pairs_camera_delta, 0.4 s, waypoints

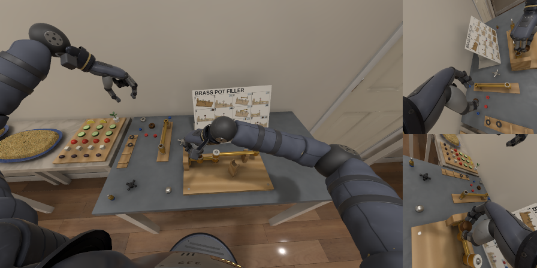R -30 77 554, 0 67 74, -77 -48 43, 23, tips 15 28 124, 24 67 126, 6 66 125, -10 43 56, -22 42 51. L -297 -146 526, 0 68 74, -81 43 -40, 39, tips 15 -19 124, 24 -74 125, 6 -74 125, -10 -40 66, -21 -39 60. Base. Camera 608, 0 -68 -74

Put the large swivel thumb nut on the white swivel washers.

R: position x=+80 y=-12 z=+25 rotation rx=-0.4 ry=-4.3 rz=-4.9 grip=-15 thumb thumb_x=+2 thumb_y=+17 thumb_z=-5 index index_x=-2 index_y=-8 index_z=-2 middle middle_x=+0 middle_y=-8 middle_z=-3 ring ring_x=+0 ring_y=+0 ring_z=+0 little little_x=+0 little_y=+0 little_z=+0 | L: position x=+0 y=+0 z=+0 grip=+1 thumb thumb_x=+0 thumb_y=+0 thumb_z=+0 index index_x=+0 index_y=+0 index_z=+0 middle middle_x=+0 middle_y=+0 middle_z=+0 ring ring_x=+0 ring_y=+0 ring_z=+0 little little_x=+0 little_y=+0 little_z=+0
